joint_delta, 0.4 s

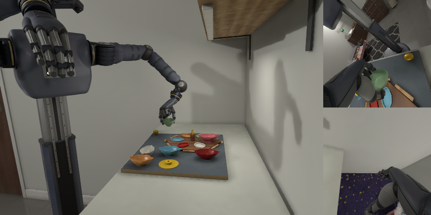R joints 85 33 -63 106 -124 99 -117, 578 -96 1257, 0 -1 -100, 100 -1 0, 96, tips 15 -12 123, 21 106 124, 4 106 125, -13 107 122, -28 104 102. L joints 73 108 -117 94 131 -68 -152, 196 533 947, 19 -7 -98, 35 94 0, 31, tips 15 -14 124, 16 -76 125, 6 -44 63, -10 -42 56, -22 -41 51. Torso joints 839. Base. Camera 1072 -217 1250, -76 62 -19, 64 77 -6

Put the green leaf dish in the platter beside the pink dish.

R497505501496501494494500t500500500 L520523479454661661681485t501488499i501511499m500500500r500500500l501500500 B500500500
